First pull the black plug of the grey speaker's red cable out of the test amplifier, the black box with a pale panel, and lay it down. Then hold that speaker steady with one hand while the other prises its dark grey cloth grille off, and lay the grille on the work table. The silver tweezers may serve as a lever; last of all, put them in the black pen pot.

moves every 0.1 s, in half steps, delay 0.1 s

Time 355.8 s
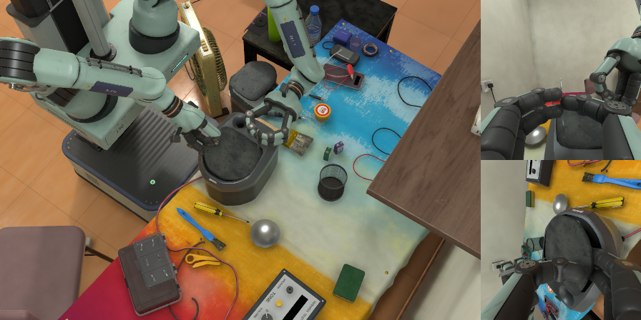C562 R466866453563573474432568528003t500519641i515543678m485544679e361754448 L493856454445495417416501555000t500511658i515493660m485493660e494790553

Rt500498506
Rt500499501i500498500
hold
Rt500499500
Rt500500499
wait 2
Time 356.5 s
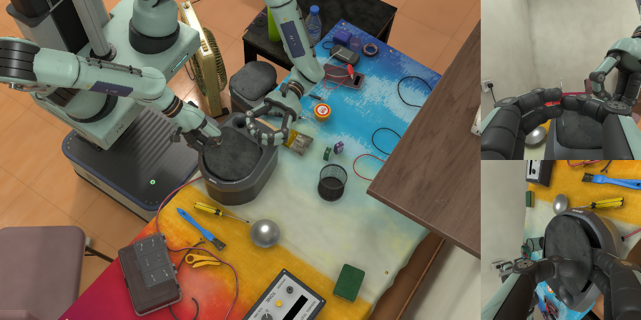C562 R466866453563573474432568528004t500517644i515542678m485544679e361754448 L493856454445495417416501555000t500511658i515493660m485493660e494790553

Rt500500501
hold
Rt500500502i500498499
Rt500500502i500496500m500497499
Rt500500503i500494501m500491499
Rt500500501i500495501
Rt500499499i500495501
Rt500498500i500493500
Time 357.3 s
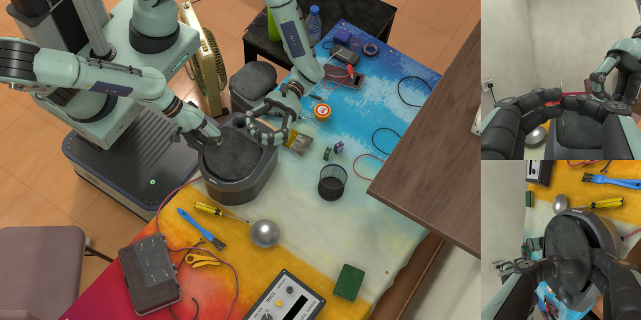C562 R465866453563573474432568528000t500516648i515539679m485540679e361754448 L493856454445495417416501555000t500511658i515493660m485493660e494790553

Rt500499499i500493499
Rt500500498i500493498
Rt500501498i500495498
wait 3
R500504500501500502500
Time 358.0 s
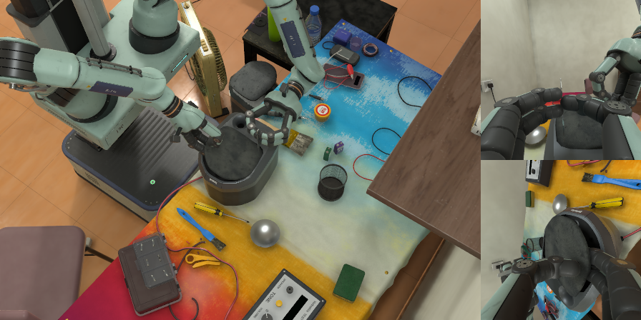C562 R466866453563573474432568528000t500516645i515535678m485537679e361754448 L493856454445495416416501555000t500511658i515493660m485493660e494790553

R498510501501500504500
Rt500500503i500502501
R500504500501500502500t500500502i500505501m500498499
Rt500500499i500506502m500499500
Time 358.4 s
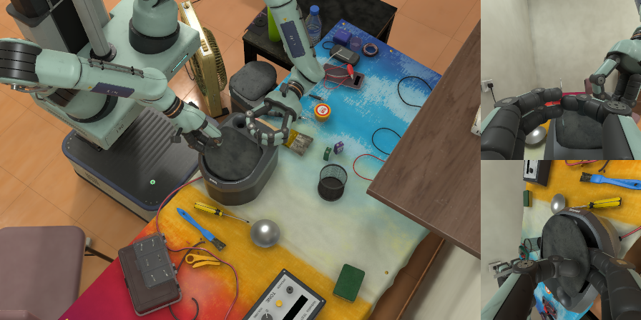C562 R465867453562575475431566528000t500516647i515536678m485535678e362755448 L493856454445495417416501555000t500511658i515493660m485493660e494790553

Rt500499499i500503500
hold
Rt500500499
R500500500t500501502
Ri500503500
R498500501i500504500
Rt500500502i500504500
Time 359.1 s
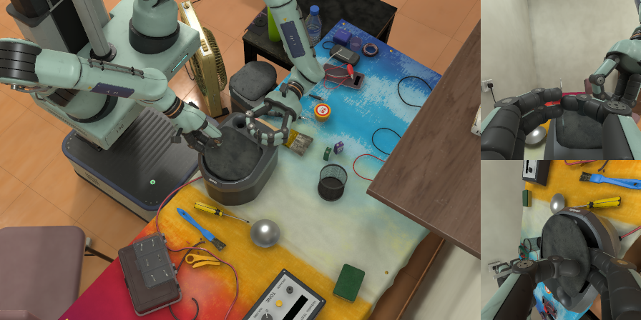C562 R465867453561575475431566528000t500516648i515536678m485535679e362755448 L493857454445495417416501555000t500511658i515493660m485493660e494790553

Rt500500502
Ri500505501
hold
Rt500499498i500500501m500495499
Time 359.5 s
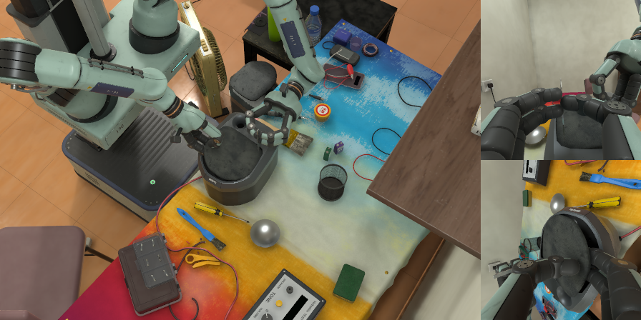C562 R465867454561575475431566528000t500516649i515537678m485535679e362754448 L493857454445495417416501555000t500511658i515493660m485493660e494790553

Rt500497498i500489503m500487501
Rt500495499i500490503
Rt500500497
Rt500503496
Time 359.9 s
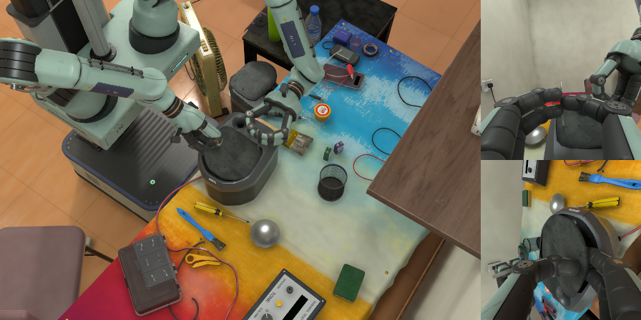C562 R465867454561575475431566528000t500513648i515529681m485529680e361755448 L493857454445495417416501555000t500511658i515493660m485493660e494790553

Rt500506492i500496501
Rt500506491i500495501
Rt500506491i500493501
Rt500503495
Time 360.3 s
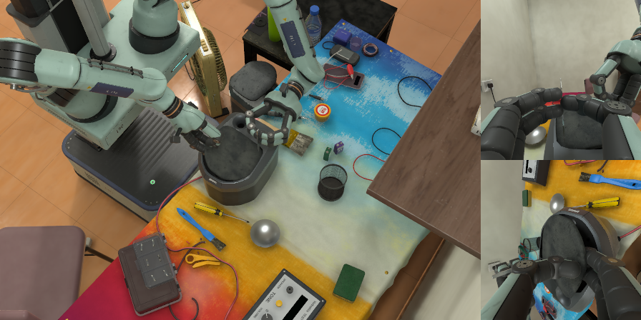C562 R465867454561575475431566528000t500518640i515527683m485527680e361754448 L493856454445495417416501555000t500511658i515493660m485493660e494790553

Rt500500501i500493500
Rt500496509i499493500
hold
Rt500497512
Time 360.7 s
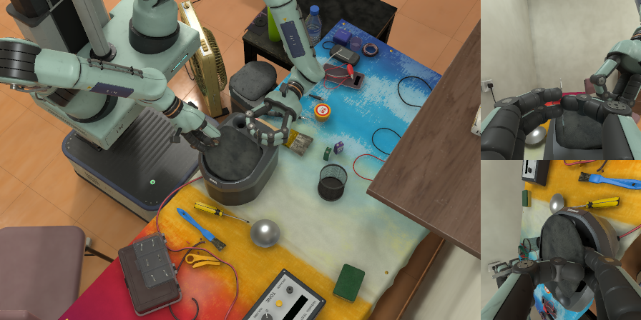C562 R465867454561575475431566528000t500517641i515526684m485526680e361754448 L493856454445495417416501555000t500511658i515493660m485493660e494790553

Rt500496508
Rt500495503
R502498499498500497500
R502498499497500492500t500495501
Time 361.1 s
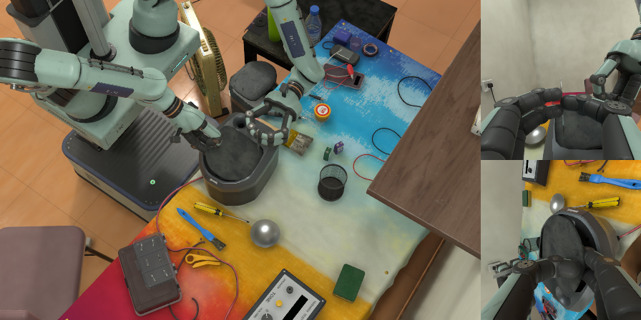C562 R465867454561575475431566528000t500514644i515526684m485525681e361754448 L493857454445495417416501555000t500511658i515493660m485493660e494790553

R500498500497500492500t500499499m500494499 Li500519487
R500498500497500492500t500503497i500494500m500492500
Rt500508494i500494500m500491499
hold
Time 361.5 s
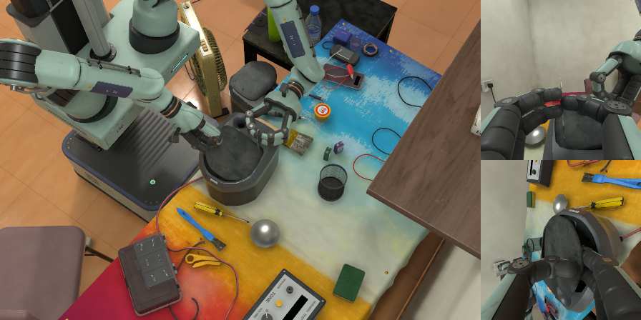C562 R465867454565571473434570527000t500512643i515523684m485524681e361755447 L493856454445495417416501555000t500511658i515493660m485493660e494790553

Rt500504503
Rt500505504
Rt500506506
R500496500t500506505
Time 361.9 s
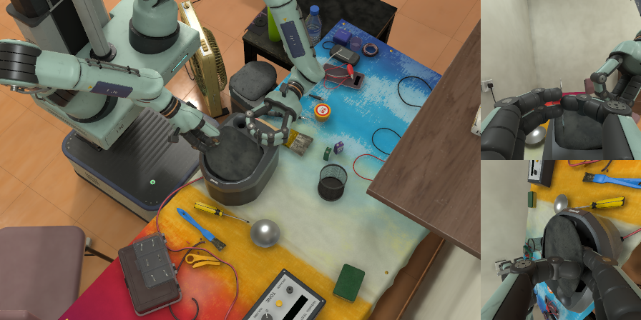C562 R465867453565571473434570527000t500517643i515526685m485525682e361755447 L493857454445495417416501555000t500511658i515493660m485493660e494790553

R500494500500500497500t500503503
R498492501t500499500i500488498m500489497
R498494501500500497500t500494502
Rt500493502i501488498
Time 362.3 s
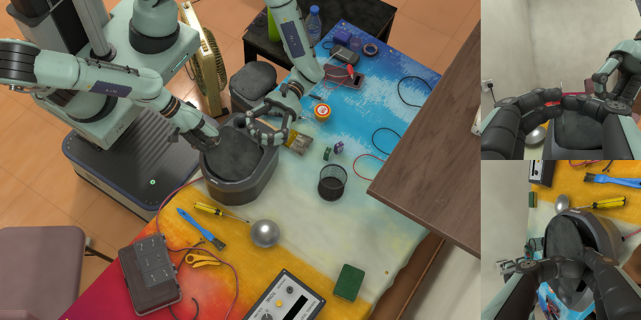C562 R465866453566570473435571527000t500518643i515527686m485527682e360754448 L493857454445495417416501555000t500511658i515493660m485493660e494790553

R500498500499500498500
hold
hold
R500498500
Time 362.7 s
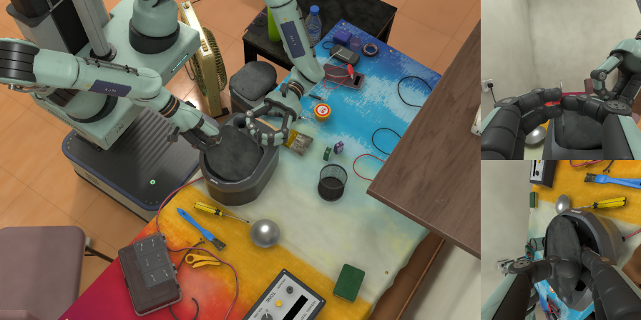C562 R465865454566570473435571526000t500512644i515522685m485524682e360754448 L493857454445495416416501555000t500511658i515493660m485493660e494790553

hold
R500496500 L500498500
R500494500 L500494500
R500492500 L500492500
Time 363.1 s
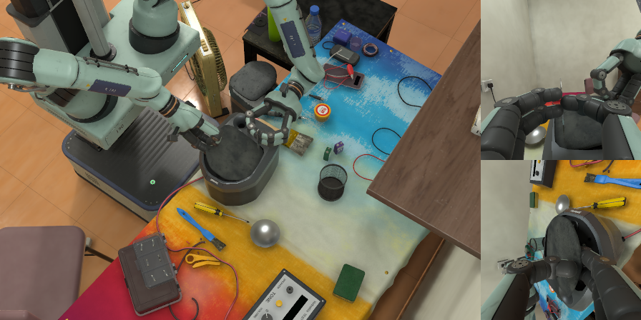C562 R465865454566570473435571526000t500511645i515522685m485524682e360754448 L493856454445495416416501555000t500511658i515493660m485493660e494790553

R500488500t500508497 L500490500
R500484500t500512492 L498488501
R500482500t500512488 L498488501
R498480501t500511489 L498486501
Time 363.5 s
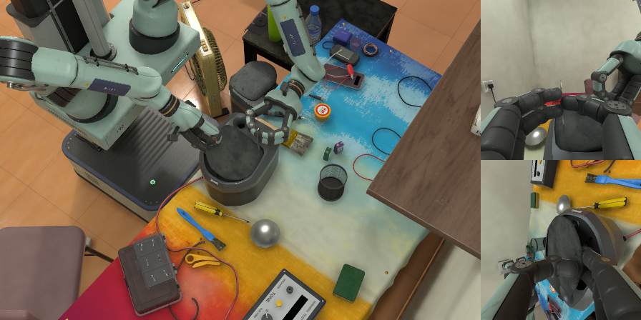C562 R465864453566570473436572526000t500516643i515527686m485528683e359753449 L493854454445495416416501555000t500511658i515493660m485493660e493789554

R497474502t500507491 L499486498
R497472502t500500499 L497484500
R497474502 L498482501
R497480500 L501484502
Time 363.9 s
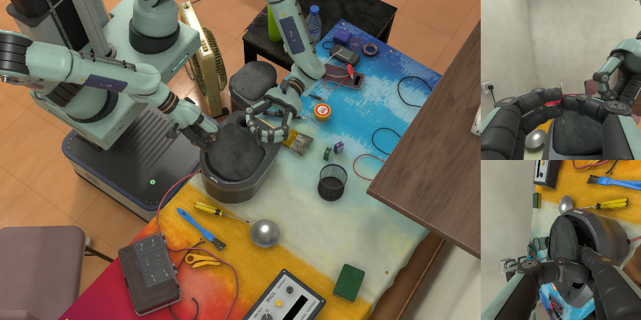C562 R465860454567569473436572526000t500523634i515525686m485526682e356751453 L493851454445494417416501555000t500511658i515493660m485493660e493787555

R497482500 L500488500
hold
Rt500494513m500494498 L498496501
R498494501i500488497m500492497
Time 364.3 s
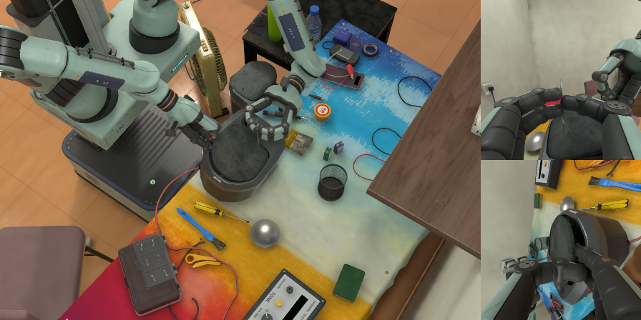C562 R465858453566570473435571527000t500522635i515528687m485528684e354751454 L493849454445495417416501555000t500511658i515493660m485493660e492786555

Rt500495508m500489497
Rm500488496
Ri500488498m500487496
R498494501498500497500m500490497
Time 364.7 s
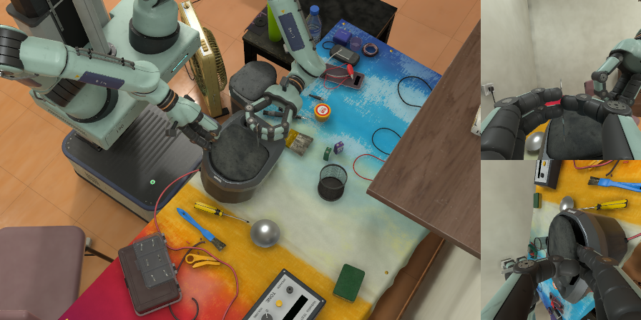C562 R465858453566570473435571527000t500516646i515529687m485530684e354751454 L493849454445495417416501555000t500511658i515493660m485493660e492786555

hold
R498498501
R498502501
R498506501
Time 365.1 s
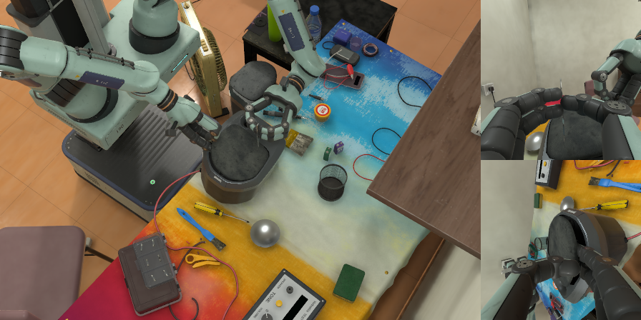C562 R465858453566570473435572526000t500516646i515531687m485532684e355751453 L493849454445494417416501555000t500511658i515493660m485493660e492786555

R498508501
R500512500
R501512502
R501512502 L500500500
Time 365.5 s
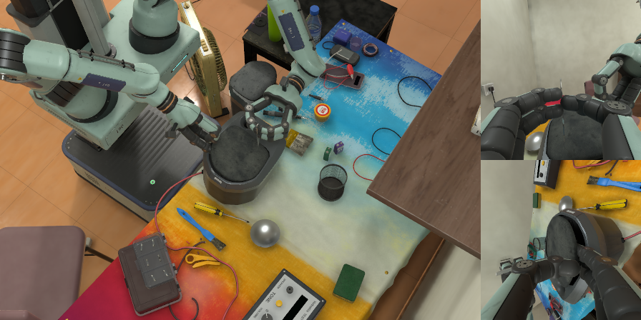C562 R464861453566570473435572526000t500516645i515530687m485530684e357752451 L493849454445495417416501555000t500511658i515493660m485493660e492786555

R501512502
R500510500
R498508501m500495499
R500512500500500500500
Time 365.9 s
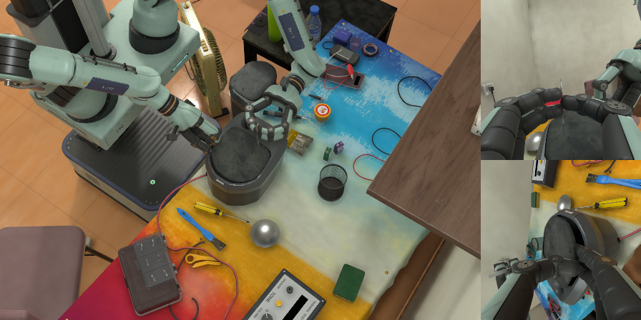C562 R465864454567569473436572526000t500516646i515528687m485529683e359754449 L493849454445495416416501555000t500511658i515493660m485493660e492786555

R502510499m500496499
R502504499t500500501i500490498
Rm500497499
Rt500500502m500499500
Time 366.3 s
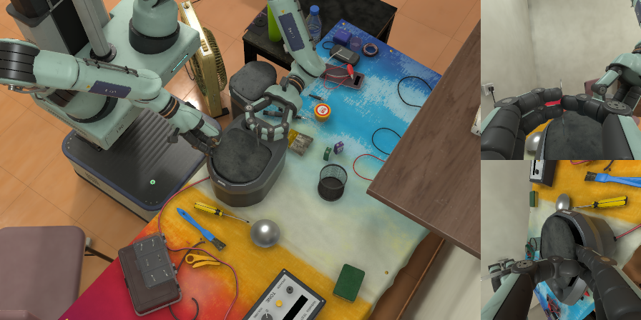C562 R465866453567570474436572526000t500516646i515527687m485528683e360755447 L493849454445495416416501555000t500511658i515493660m485493660e492786555

R500500500500500500500t500500502
Rt500500503i500491498
hold
Rt500500498
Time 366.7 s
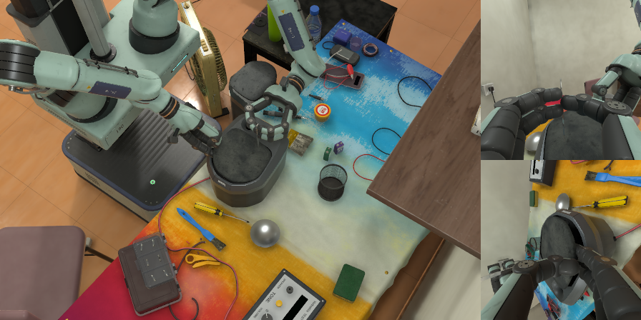C562 R465866453567569474436572526000t500516648i515527687m485528683e361755447 L493849454445495417416501555000t500511658i515493660m485493660e492786555

Rt500500498m500499500
R498496501t500500498
R497498502t500500498
R495498506t500500499
R492498509
R491496512t500500501m500499500
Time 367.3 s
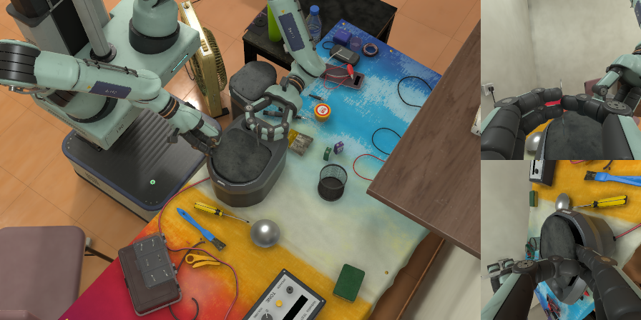C562 R465866454567569474436572526000t500516646i515528687m485529684e361755447 L493849454445495417416501555000t500511658i515493660m485493660e492786555

R490498510
R490498510t500500501
R492498509t500500502
R495498506t500500503i500492499
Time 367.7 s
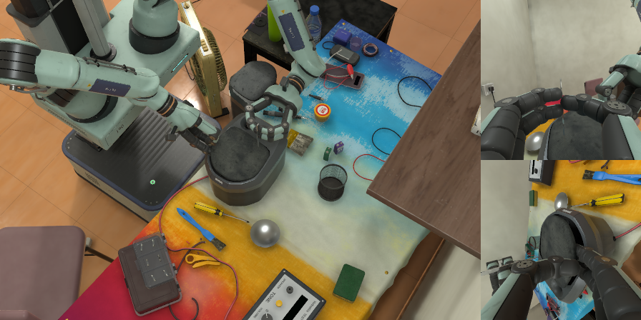C562 R463867456567569473436572526000t500516647i515528687m485529684e361754448 L493849454445495417416501555000t500511658i515493660m485493660e492786555

Rt500500502
Rt500500498m500500499
Rt500499498
Ri501492498
Rt500500498i500503499m500505499
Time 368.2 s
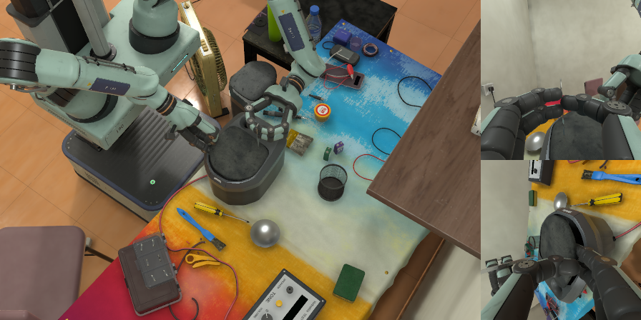C562 R463867456567569473436572526000t500516647i515528687m485529683e361754448 L493849454445495417416501555000t500511658i515493660m485493660e492786555

Ri500507499m500507499
Rt500501499i500507499m500507498
R497500502i500507499m500507498
Rt500500501i500503499m500507498
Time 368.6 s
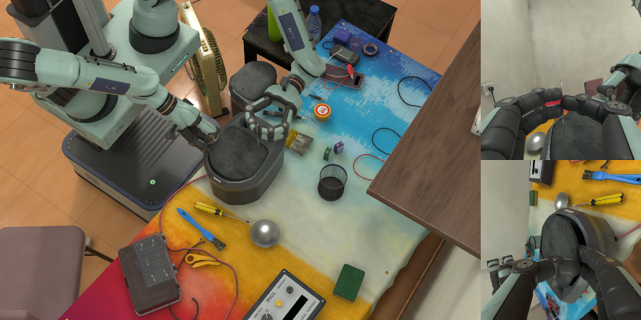C562 R463866456567569473436572526000t500517646i515533686m485534682e361754448 L493849454445494417416501555000t500511658i515493660m485493660e492786555

Rt500500502m500506498
Rt500500502m500503499
Rt500500502
Ri500500501
hold
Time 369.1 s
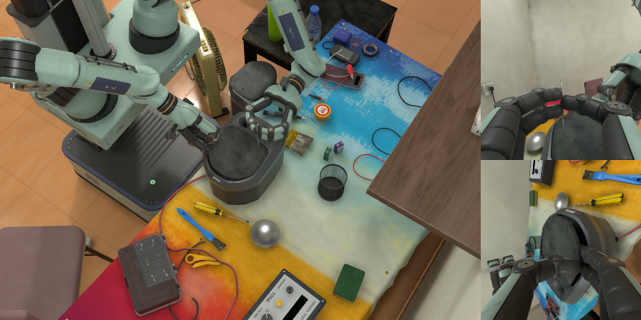C562 R463866456567569473436572526000t500516649i515534685m485535681e361754448 L493849454445494416416501555000t500511658i515493660m485493660e492786555

hold
hold
R492504503502498503500 L483492511495500504500
L465486520490500507500
R494504502502498503500 L443482531486500508500
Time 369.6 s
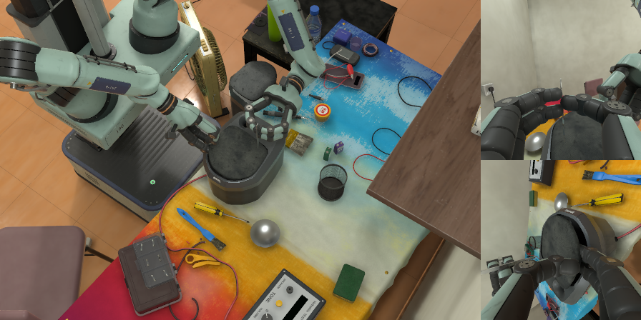C562 R463866456566570473435571527000t500517649i515533686m485534681e361754448 L491848456445492417416500555000t500511658i515493660m485493660e492785557

R494504502504500505500 L428484535483500511500
R494504502 L417492534485500509500
R495504504501498504500 L418500528488502507500e497498500
L433504521492502506500e497500492
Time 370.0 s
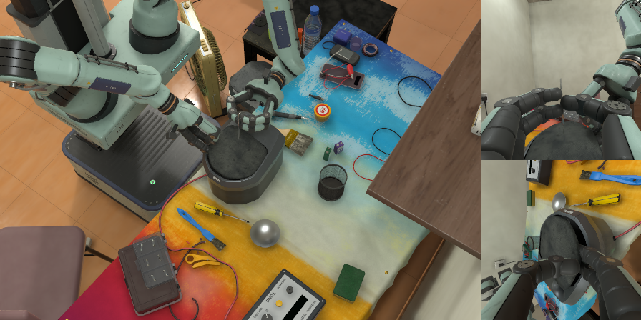C562 R463866456565572474434570527000t500517649i515532686m485534681e361754449 L476845462447480418416501554000t500511658i515493660m485493660e492783560

L453504514495502504500
L475502507
hold
hold
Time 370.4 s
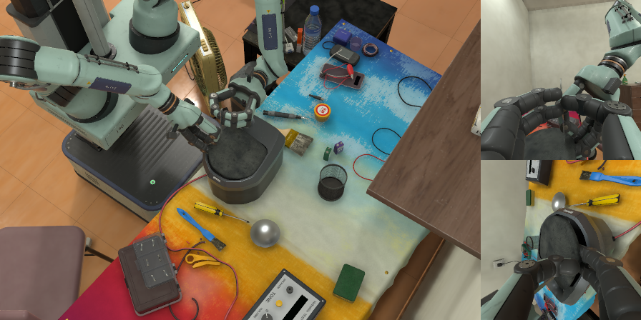C562 R463866456564572474433569527000t500516649i515532686m485533681e361754449 L468846465447476419416500554000t500511658i515493660m485493660e492783559

hold
L500502500
L499506498
L499510498
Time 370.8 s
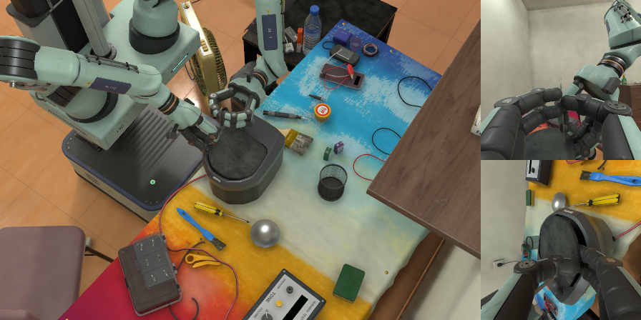C562 R463866456564572474433569527000t500517649i515532686m485533681e361754449 L468847465447476419416500555000t500511658i515493660m485493660e492784559

L500510500
L500510500
L500508500
L500508500
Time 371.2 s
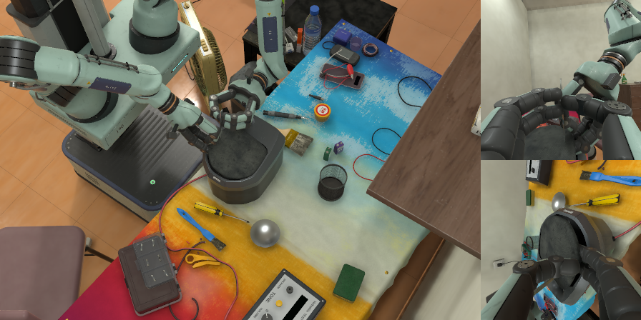C562 R463866456564572474433569527000t500517649i515532686m485533681e361754449 L468849465447476419416501555000t500511658i515493660m485493660e493786558

hold
L498504501
L498504501
L500504500
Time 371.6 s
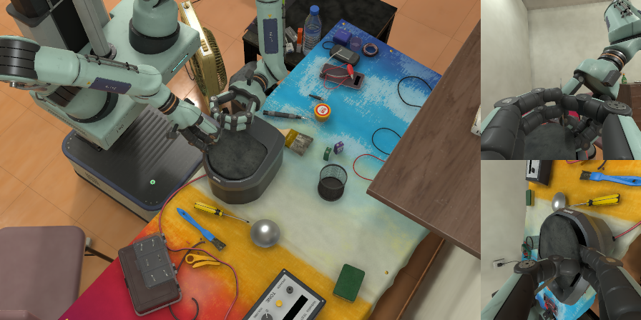C562 R463866456564572474433569527000t500516649i515532686m485533681e361754449 L468850465447476419416501555000t500511658i515493660m485493660e493786557

L500504500
hold
R500500500500500500500 L500500500
Rt500500498 L500500500
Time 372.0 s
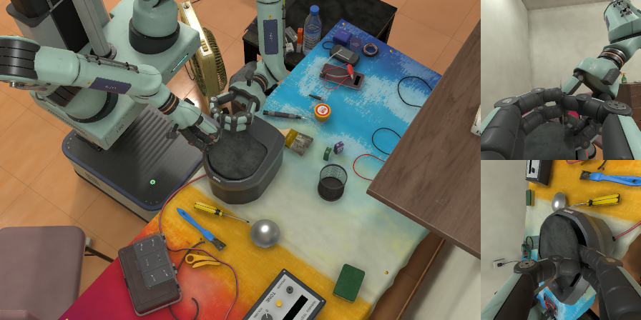C562 R463866456564572474433569527000t500517649i515532686m485533681e361754449 L468850465447476419416501555000t500511658i515493660m485493660e493787557

Rt500500499
hold
Rm500503500
Rt500499501
Rt500499502m500503500
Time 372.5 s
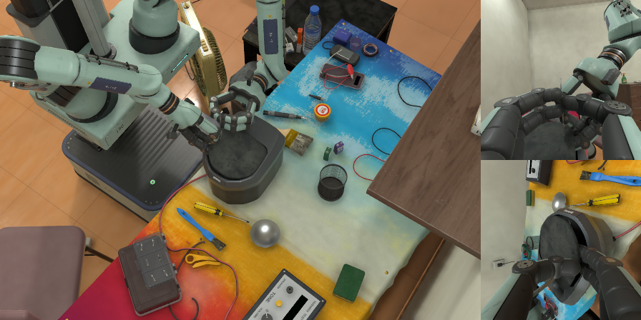C562 R463866456564572474433569527000t500517648i515533686m485534680e361754449 L468850465447476419416501555000t500511658i515493660m485493660e493787557

R500500500
R503500498 L500502500
R506500498
R509500495t500500498
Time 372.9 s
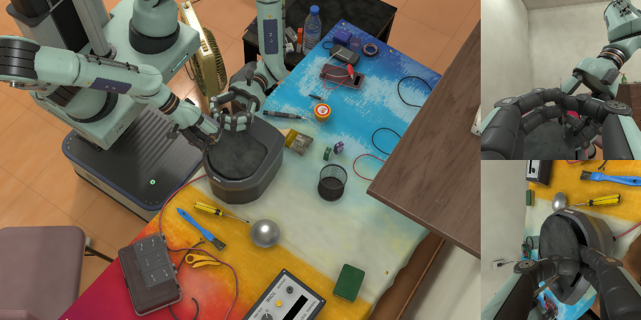C562 R464866456564572474433569527000t500516650i515534686m485535680e361754449 L468850465447476419416501555000t500511658i515493660m485493660e493787557

R514502495 L500500500
R515502493t500500497 L500498500
Rm500502500
Rt500500499
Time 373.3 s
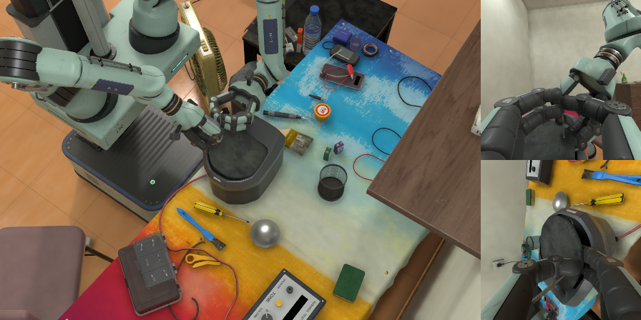C562 R466866455564572474433569527000t500516647i515535686m485536680e362755448 L468850465447476419416501555000t500511658i515493660m485493660e493786557

R503500498t500500501
hold
R500500500500500500500t500500502
Rt500500502
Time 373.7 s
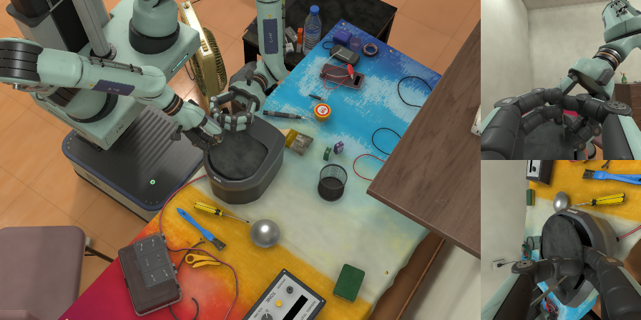C562 R466866455564572474433569527000t500516648i515535686m485537680e362755448 L468850465447476419416501555000t500511658i515493660m485493660e493786557

R500500500t500500501i500501500m500502500
R504498499t500500498
R506498498
R508498497
